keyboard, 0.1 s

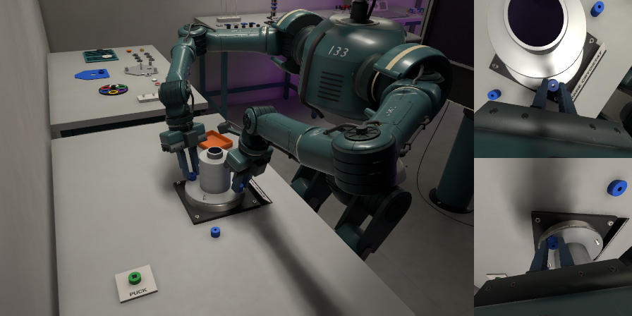R -108 536 824, 19 96 -22, 75 1 66, 20. L 21 536 772, -19 96 22, 75 -1 67, 20. Base. Camera 593, 1 51 86, 100 -2 0

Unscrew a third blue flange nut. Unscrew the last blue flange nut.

R> s1 q12 x20 L> w1 k1 q11 x20
